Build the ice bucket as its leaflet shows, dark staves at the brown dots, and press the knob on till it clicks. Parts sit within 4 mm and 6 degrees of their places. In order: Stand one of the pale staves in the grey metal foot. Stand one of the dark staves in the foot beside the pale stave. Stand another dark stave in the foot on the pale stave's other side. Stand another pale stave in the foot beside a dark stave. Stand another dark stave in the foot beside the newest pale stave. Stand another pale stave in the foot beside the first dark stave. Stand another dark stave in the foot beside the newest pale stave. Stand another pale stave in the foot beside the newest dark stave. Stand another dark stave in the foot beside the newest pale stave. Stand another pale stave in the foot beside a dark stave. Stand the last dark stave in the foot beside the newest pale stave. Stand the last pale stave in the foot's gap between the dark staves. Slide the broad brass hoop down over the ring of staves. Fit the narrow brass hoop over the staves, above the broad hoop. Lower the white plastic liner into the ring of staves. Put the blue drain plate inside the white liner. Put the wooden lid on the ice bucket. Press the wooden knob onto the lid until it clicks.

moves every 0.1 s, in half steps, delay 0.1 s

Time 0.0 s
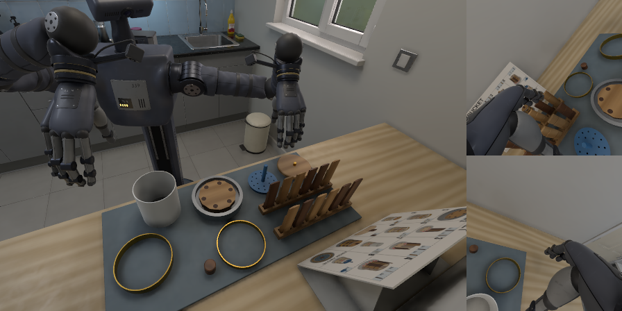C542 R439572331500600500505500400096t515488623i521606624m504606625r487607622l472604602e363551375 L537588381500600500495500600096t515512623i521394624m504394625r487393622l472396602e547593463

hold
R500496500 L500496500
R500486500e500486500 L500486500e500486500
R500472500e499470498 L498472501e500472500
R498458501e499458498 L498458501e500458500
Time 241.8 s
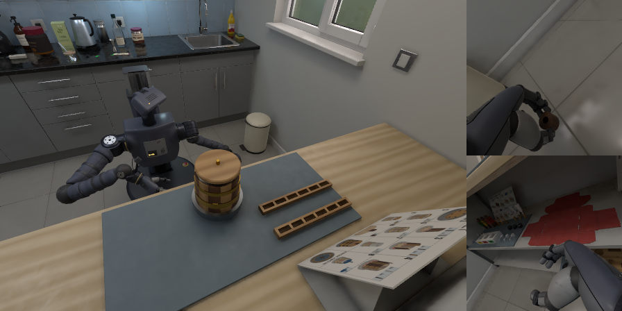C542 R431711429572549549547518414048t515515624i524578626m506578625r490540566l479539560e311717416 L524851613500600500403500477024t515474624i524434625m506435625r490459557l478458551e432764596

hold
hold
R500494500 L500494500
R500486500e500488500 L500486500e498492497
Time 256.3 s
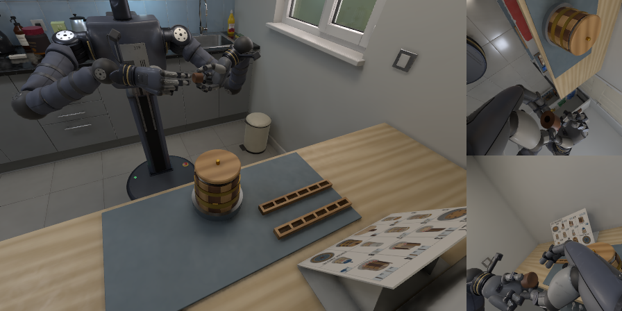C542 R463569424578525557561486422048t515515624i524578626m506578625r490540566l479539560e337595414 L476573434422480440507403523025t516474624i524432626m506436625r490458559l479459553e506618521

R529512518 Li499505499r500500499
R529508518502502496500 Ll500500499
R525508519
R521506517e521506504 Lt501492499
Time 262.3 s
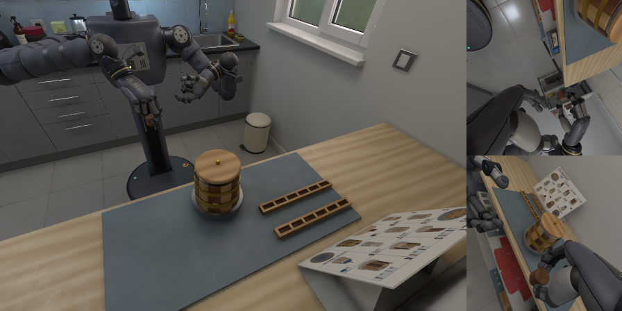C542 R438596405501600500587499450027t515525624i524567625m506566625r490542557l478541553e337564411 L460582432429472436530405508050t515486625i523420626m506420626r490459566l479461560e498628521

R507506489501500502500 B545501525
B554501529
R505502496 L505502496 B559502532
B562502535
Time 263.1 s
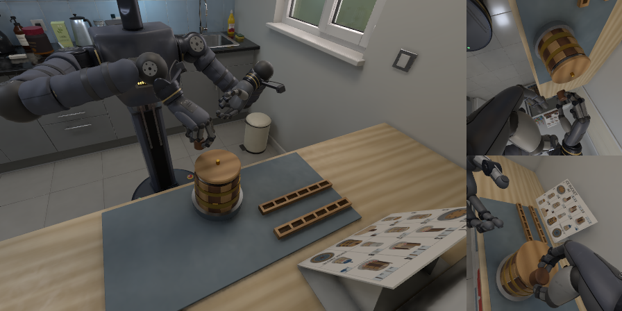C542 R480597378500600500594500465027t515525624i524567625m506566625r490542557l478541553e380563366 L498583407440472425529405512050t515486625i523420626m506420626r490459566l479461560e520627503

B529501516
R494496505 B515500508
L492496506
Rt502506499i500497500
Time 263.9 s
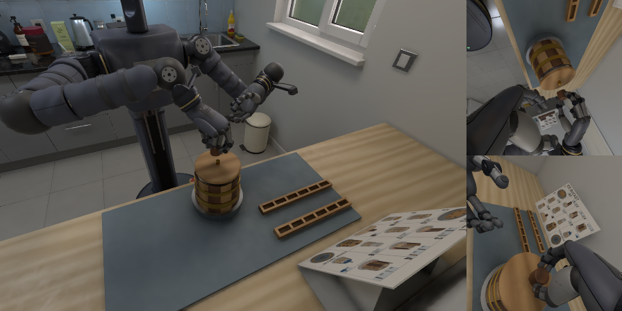C542 R493596371500600500595500470026t516525624i524567626m506566625r490542557l478541553e393563355 L509583402444472422528405514050t515486625i523420626m506420626r490459566l479461560e527627497

hold
R498500501
R503508498502500496500
R507516492504500495500
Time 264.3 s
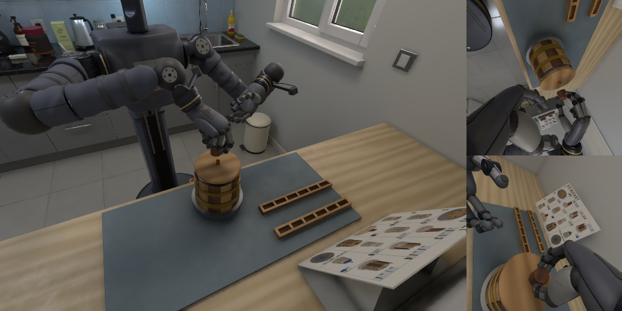C542 R493597371501600500595500470026t516525624i524567626m506566625r490542557l478541553e393564355 L508583402444472422528405514050t515486625i523420626m506420626r490459566l479461560e527627497

R505520494t499506499
R502520496503500498500
R500514500
R500508500
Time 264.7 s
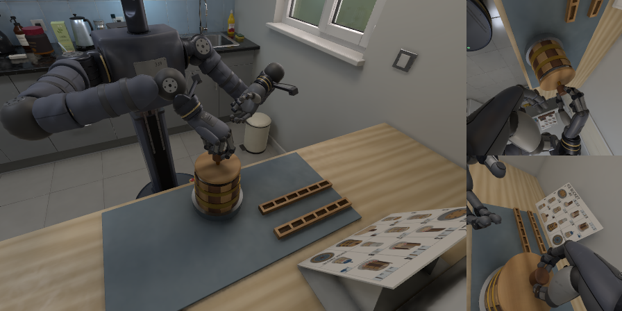C542 R494601370503600503595498470026t515525624i524567626m506566625r490542557l478541553e393567354 L509583402444472422528405514050t515486625i523420626m506420626r490459566l479461560e527627498

hold
hold
hold
R500500500499500498500
R500502497500500497500
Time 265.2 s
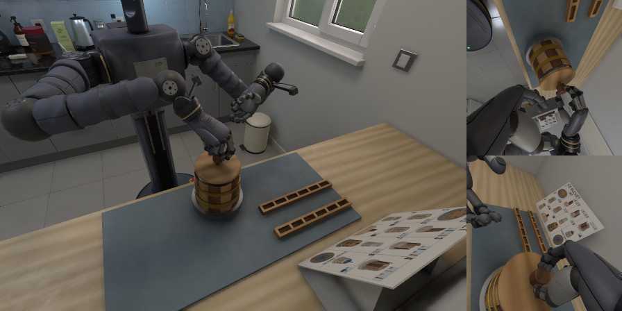C542 R494602370503600503595498470026t515525624i524567626m506566625r490542557l478541553e392568354 L509583402444472422528405514050t515486625i523420626m506420625r490459566l479461560e527627498

hold
hold
hold
R501502502
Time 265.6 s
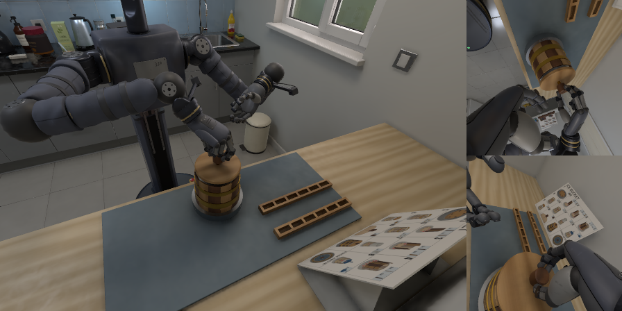C542 R494602369504600503595497470026t515525624i524567626m506566625r490542557l478541553e392568354 L509583402444472422528405514050t515486625i523420626m506420626r490459566l479461560e527627498

R498504501
R498506501502500499500
R500508500
R500508500
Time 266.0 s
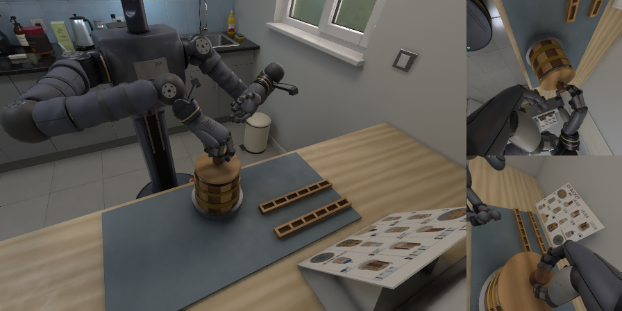C542 R494603370505600504595496470026t515525624i524567626m506566625r490542557l478541553e392569354 L509583402444472422528405514050t515486625i523420626m506420626r490459566l479461560e527627498

R500508500
R500506500
R500506500
Rt502506499m500498500
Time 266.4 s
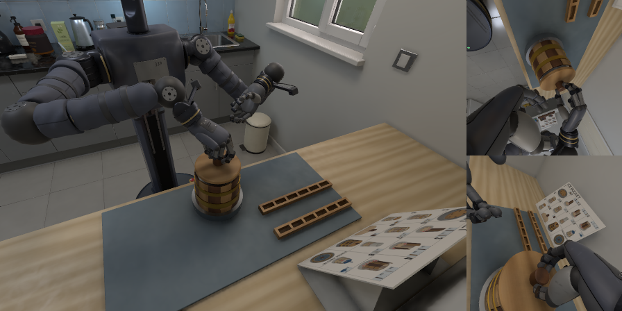C542 R494605370505600504595496470026t515525624i524567626m506566625r490542557l478541553e391570354 L509583402444472422528405514050t515486625i523420626m506420626r490459566l479461560e527627498

hold
hold
Rt502517496i499491498m499493498r500500501
Rt503531488i498484494m499486494
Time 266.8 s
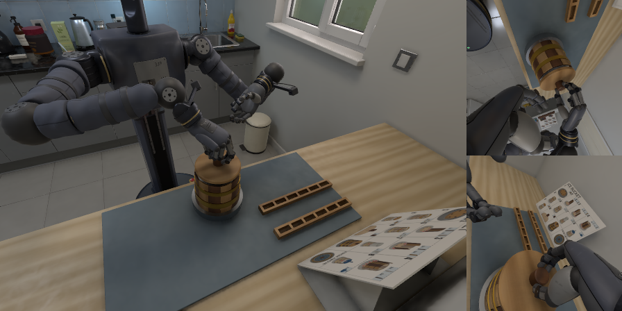C542 R494605369505600504595496470026t516525624i524567626m506566625r490542557l478541553e391570354 L509583402444472422528405514050t515486625i523420626m506420625r490459566l479461560e527627498

Rt505542479i497478491m499481491
Ri496478491r499500499l500500499
R500504500t505542479i496476491m500480491r499501498l500501499
R500510500
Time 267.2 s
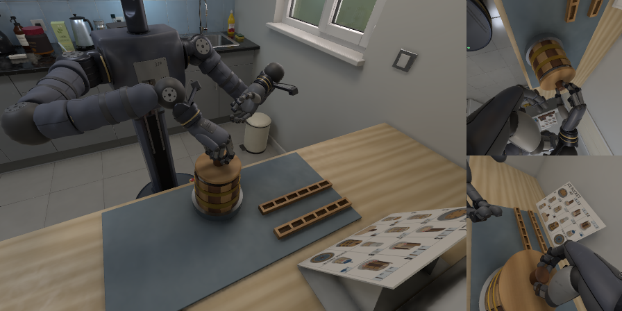C542 R494605369505600504595496470022t516528623i524566625m505565625r490542558l478541552e391570354 L509583402444472422528405514050t515486625i523420626m506420626r490459566l479461560e527627498

R500514500m500479491
R501516502l500500499
R501520502
R501524502
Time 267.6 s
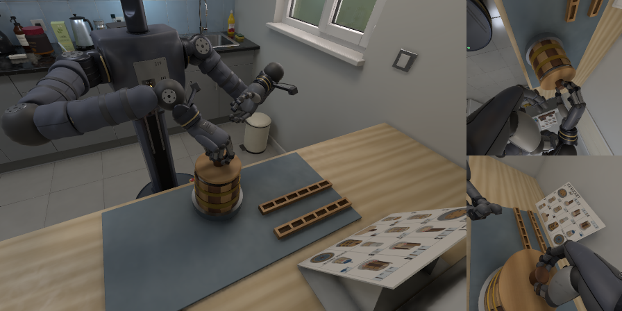C542 R494606369506600503595495470022t515528624i527565625m508565625r489543556l478542551e391571354 L508583402444472422528405514050t515486625i523420626m506420626r490459566l479461560e527627498

R501526502
R501530502t506541480m497478490
R501530502
hold
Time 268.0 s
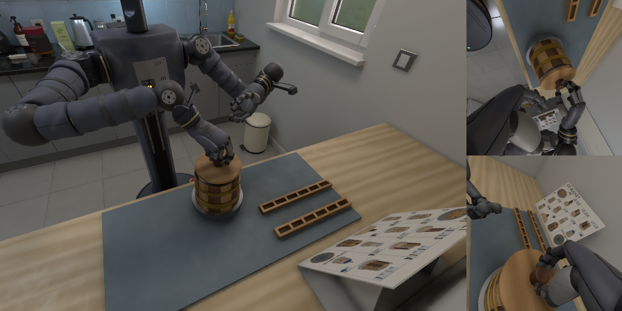C542 R494606370507600503595495470022t514528623i527565625m506565625r489543556l478542551e391571354 L508583402444472422528405514050t515486625i523420626m506420626r490459566l479461560e527627498

R502524499
R500516497
R502510499
R502504499
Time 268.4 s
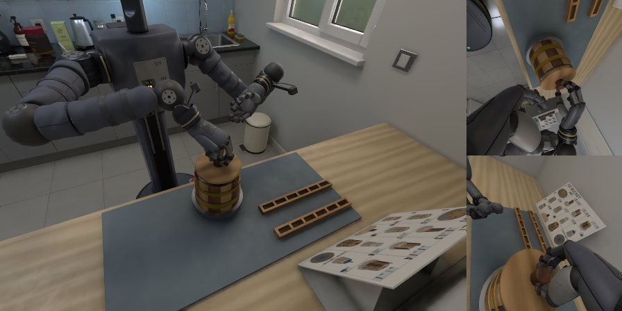C542 R494606370506600503595495470021t513529623i527565625m503564625r489543556l478542551e391571354 L508583402444472422528405514050t515486625i523420626m506420625r490459566l479461560e527628498

R502502499
hold
hold
R500500500t506535484i494481493m502483492r500500499
R500498500t505531488i494483495m502485494
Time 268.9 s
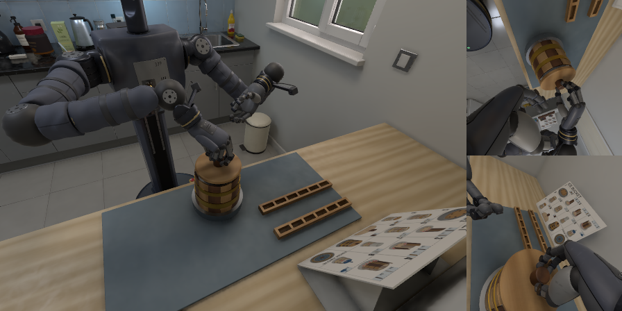C542 R494606370505600504595496470021t513528623i527565625m503564625r489543556l478542551e391571354 L508583402444472422528405514050t515486625i523420626m506420626r490459566l479461560e527628497

R500496500t504528490i495485495m502487494
R500494500t504525491i496485495m501487495
Rt503524492i497486495m501488495
Rt502523492m500489495
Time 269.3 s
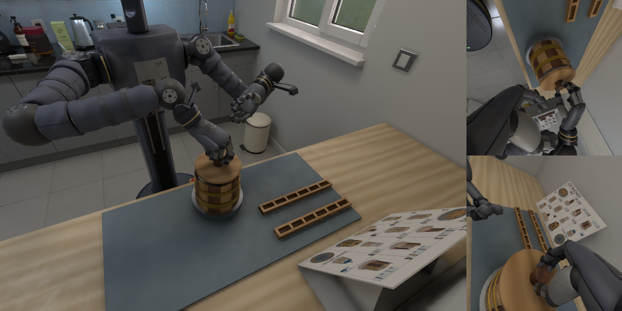C542 R494606370505600504595496470023t514528624i525566626m505565625r490543556l478542551e391571354 L509583402444472422528405514050t515486625i523420626m506420626r490459566l479461560e527627498

Rt502522493i497487496
Rt502521493
Rt502521494i497488497m501490496
R497498500
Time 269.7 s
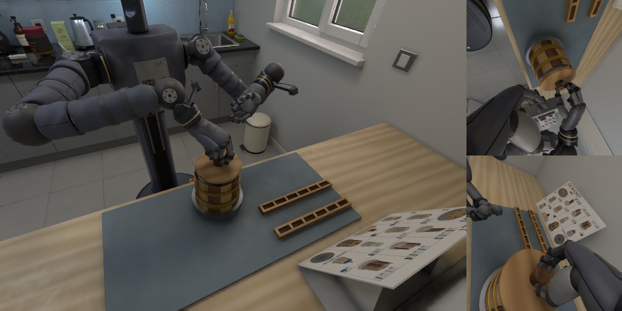C542 R494605370505600504595496470023t514527624i525566626m505564625r490543556l478542551e391571354 L509583402444472422528405514050t515486625i523420626m506420626r490459566l479461560e527627498

R494500499t501520494
R496502498i497489496m500491496
R497504500
Ri498489497
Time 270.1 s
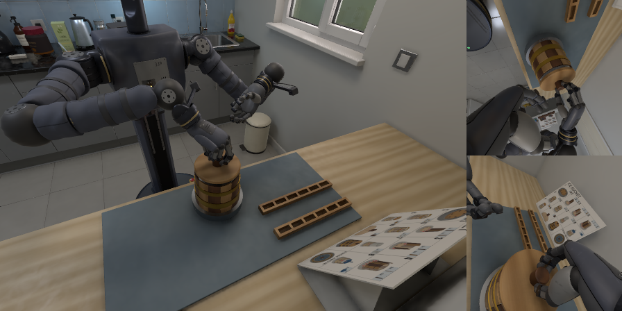C542 R494606369505600504595496470023t514527624i525566626m505565625r490543556l478542551e391571354 L509583402444472422528405514050t515486625i523420626m506420626r490459566l479461560e527627498

hold
R500500500
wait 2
Rt501510498i498495499m501495499
Rt501500500i499500500m500499500
Rt500499500i500502500m500501500
Rt500498500i500503500m500503500
Rt500497500i500503500m500504500
Rt500492500i500509500m500508500r500499502l500499501
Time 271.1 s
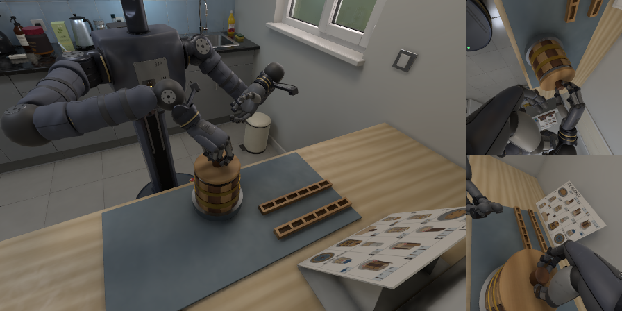C542 R494606369505600504595496470027t514525624i526568626m505567625r490543556l478542551e391571354 L509583402444472422528405514050t515486625i523420626m506420626r490459566l479461560e527627498

Rt501491500i499509500m501509500r501497503l501498505
Rt501494500r500498506l501499504
Ri498502499r500499504l501498504
Rl501499504
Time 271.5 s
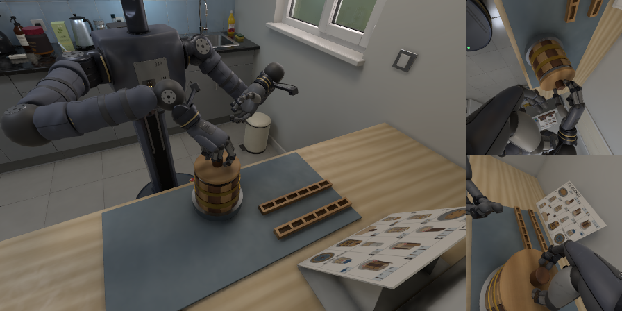C542 R494606369505600504595496470045t514517624i525577626m506576625r490540559l478540554e391571354 L509583402444472422528405514050t515486625i523420626m506420626r490459566l479461560e527627498

Rr500500502l501499504
Rr500500502
R500488500r500500502
R500466500r500500502l500500501e501474502
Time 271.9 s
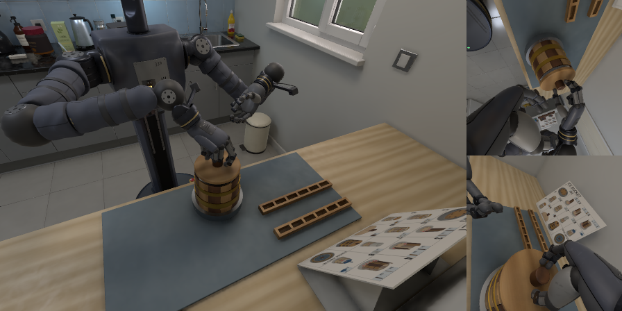C542 R494606369505600504595496470046t515516624i524577625m506577626r490540563l479539558e391571354 L509583402444472422528405514050t515486625i523420626m506420626r490459566l479461560e527627498

R493448498t500492500i500508500m501509500r500500502
R485436494r500500502
R468436485
R445440474m500502500
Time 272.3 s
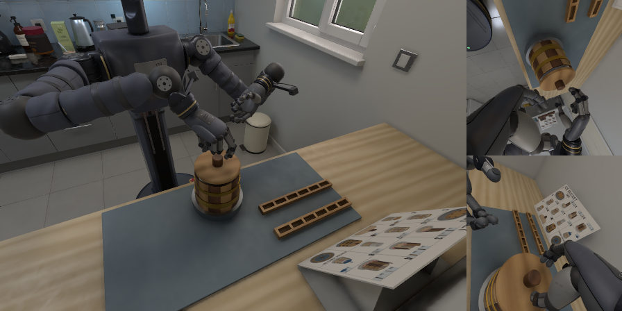C542 R492596369505600504595496470057t514511624i524583625m506583626r490540565l479539559e390566354 L509583402444472422528405514050t515486625i523420626m506420626r490459566l479461560e527628497

R427450468
R422462464
R433474469
R452484477e453492501
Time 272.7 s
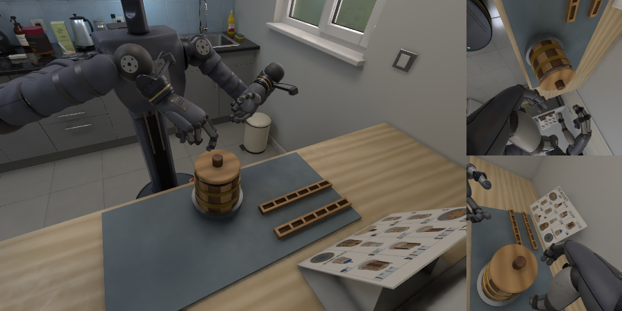C542 R478585362505600504595496470062t514509624i524585625m507585626r490540566l479539559e377563353 L509583402444472422528405514050t515486625i523420626m506420625r490459566l479461560e527628497

R472492486e468492502
R488498494e490500500
R497500500e500502500
hold
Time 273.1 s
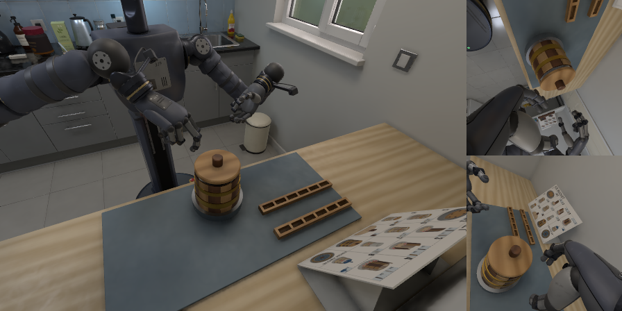C542 R471583359505600504595496470062t514508624i524585625m507585626r490540566l479539559e370562353 L509583402444472422528405514050t515486625i523420626m506420626r490459566l479461560e527628498

hold
hold
hold
hold
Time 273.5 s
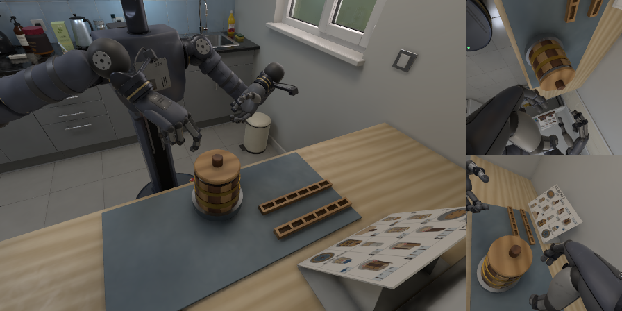C542 R471583359505600504595496470062t514508624i524585625m507585626r490540566l479539559e370562353 L509583402444472422528405514050t515486625i523420626m506420626r490459566l479461560e527628497

hold
hold
hold
hold
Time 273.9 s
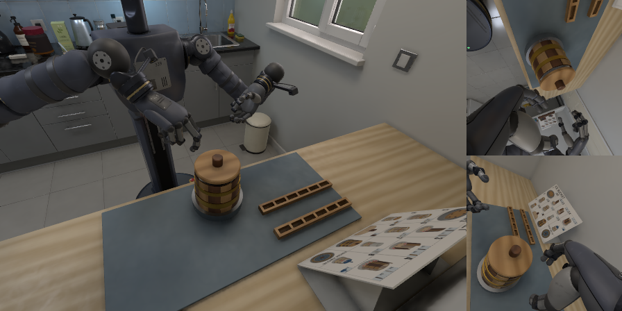C542 R471583359505600504595496470062t514508624i524585625m507585626r490540566l479539559e370562353 L509583402444472422528405514050t515486625i523420626m506420626r490459566l479461560e527628497

hold
hold
hold
hold
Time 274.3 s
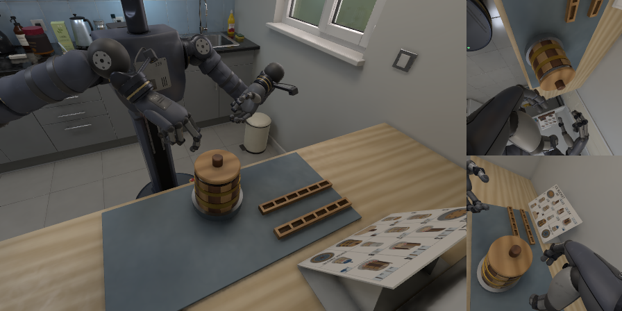C542 R471583359505600504595496470062t514508624i524585625m507585626r490540566l479539559e370562353 L509583402444472422528405514050t515486625i523420626m506420626r490459566l479461560e527628497

done
